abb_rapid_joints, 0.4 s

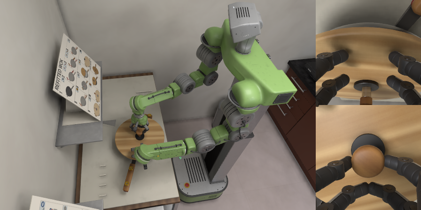R joints -23 -8 91 16 43 -123 86, 500 -20 171, 0 1 -100, 93 -36 0, 33, tips 18 -25 146, 18 25 146, -18 5 140, -18 -5 140. L joints 6 -16 75 39 74 -123 -136, 505 110 135, 1 -52 -86, 100 3 0, 50, tips 18 33 146, 18 -33 147, -18 -33 147, -18 33 147. Torso joints 795. Base. Camera 539 723 1327, -12 -62 -78, -99 16 2
T_ROB_R: MoveAbsJ [-22.7,-7.8,91.1,15.7,42.8,-122.7,86.1], vmax, fine, tool0;
T_ROB_R: g_MoveTo 33.4;
T_ROB_R: Set_thumb [17.9,-24.6,146.4];
T_ROB_R: Set_index [18.4,24.8,146.4];
T_ROB_R: Set_middle [-18.4,5.2,140.4];
T_ROB_R: Set_ring [-18.4,-5.2,140.4];
T_ROB_L: MoveAbsJ [5.6,-15.9,75.0,38.9,74.1,-123.0,-136.5], vmax, fine, tool0;
T_ROB_L: g_MoveTo 49.7;
T_ROB_L: Set_thumb [18.2,32.7,146.4];
T_ROB_L: Set_index [18.4,-33.0,146.6];
T_ROB_L: Set_middle [-18.4,-33.4,147.0];
T_ROB_L: Set_ring [-18.4,33.4,146.6];
Set_torso [794.7];
Set_base [0.0,0.0,0.0];

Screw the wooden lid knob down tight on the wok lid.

T_ROB_R: MoveAbsJ [-22.8,-7.8,91.4,15.5,43.0,-123.1,90.0], vmax, fine, tool0;
T_ROB_R: g_MoveTo 18.5;
T_ROB_R: Set_thumb [18.0,4.7,133.6];
T_ROB_R: Set_index [16.4,-15.2,126.4];
T_ROB_R: Set_middle [-18.4,-12.4,130.0];
T_ROB_R: Set_ring [-18.4,11.8,130.0];
T_ROB_L: MoveAbsJ [5.7,-16.5,74.7,39.5,73.9,-122.3,-137.2], vmax, fine, tool0;
T_ROB_L: g_MoveTo 53.5;
T_ROB_L: Set_thumb [18.8,33.1,146.2];
T_ROB_L: Set_index [18.4,-36.9,148.5];
T_ROB_L: Set_middle [-18.4,-33.3,147.1];
T_ROB_L: Set_ring [-18.4,33.2,146.5];
Set_torso [790.9];
